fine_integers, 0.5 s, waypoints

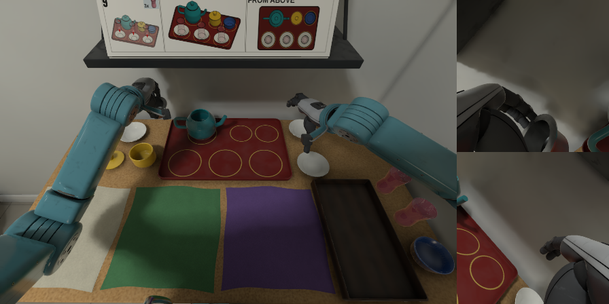R 572 -203 112, 25 5 -97, 95 17 26, 96, tips 15 -31 112, 21 124 112, 5 125 113. L 641 223 139, 39 4 -92, -92 -8 -39, 55, tips 15 -12 124, 21 -83 125, 4 -82 125. Base. Head 0 52. Camera 152 0 532, 61 0 -79, 0 -100 0
57228,-20295,11226,19065,22679,2989,9600,1537,-3109,11152,2116,12367,11216,450,12468,11328,64137,22329,13874,-20819,18973,-3829,5535,1480,-1218,12440,2091,-8258,12522,392,-8248,12509,0,0,0,12,9086

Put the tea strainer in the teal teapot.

57224,-20293,11205,19065,22684,2995,9600,1530,-3107,11149,2116,12364,11136,452,12475,11322,64386,14405,13906,-20773,19038,-3867,4119,1538,-2429,12342,2033,-7159,12423,418,-7797,12437,-49,1,1,16,9082
